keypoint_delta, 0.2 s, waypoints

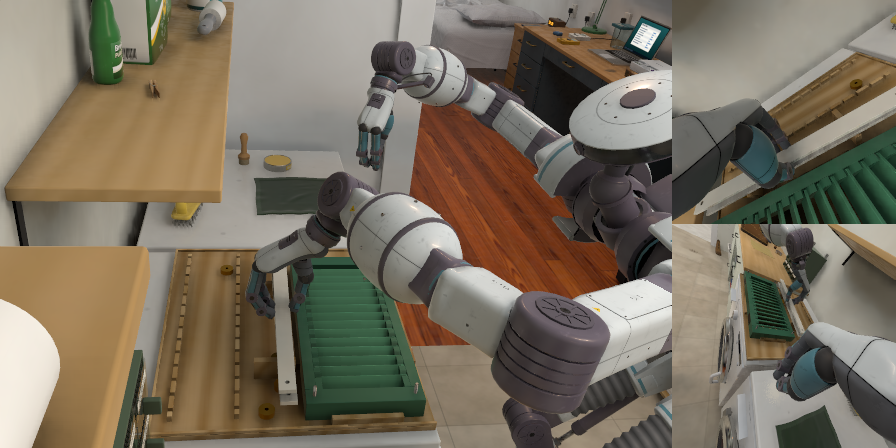R 134 634 1488, 0 100 1, -46 1 -89, 0, tips 22 51 153, 34 64 155, 9 63 154. L -50 734 1020, 4 100 0, 99 -4 12, 23, tips 21 -35 153, 30 -78 155, 6 -79 155. Base. Camera 825, 3 48 88, 100 -7 0

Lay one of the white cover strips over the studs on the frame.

R500500500502500504498500496t500502500i499498499m501500500 L504496500486500499515499503t502483495i500512496m500506498 B500500500
